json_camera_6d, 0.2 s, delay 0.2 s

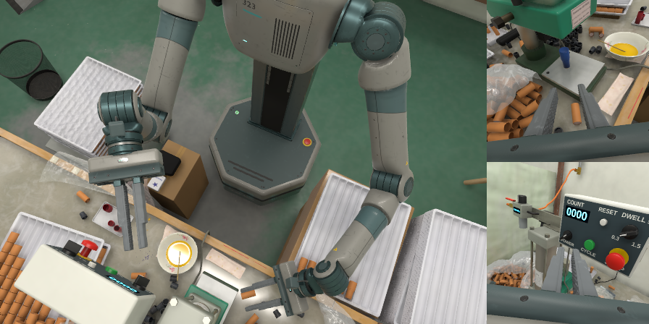R -198 148 626, 16 97 -16, -99 15 -7, 14. L 14 390 972, -79 40 47, -26 -91 33, 38. Base. Camera 1136, 1 -34 -94
{"right": {"position": [-0.198, 0.148, 0.626], "rotation": [0.040, -0.173, -0.984, -0.986, 0.153, -0.067], "gripper": 0.014}, "left": {"position": [0.014, 0.390, 0.972], "rotation": [-0.559, -0.134, -0.818, -0.263, -0.907, 0.329], "gripper": 0.038}, "base": [0.000, 0.000, 0.000]}

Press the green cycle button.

{"right": {"position": [-0.214, 0.172, 0.615], "rotation": [0.040, -0.172, -0.984, -0.986, 0.153, -0.067], "gripper": 0.014}, "left": {"position": [0.014, 0.390, 0.972], "rotation": [-0.559, -0.134, -0.818, -0.263, -0.907, 0.329], "gripper": 0.038}, "base": [0.000, 0.000, 0.000]}
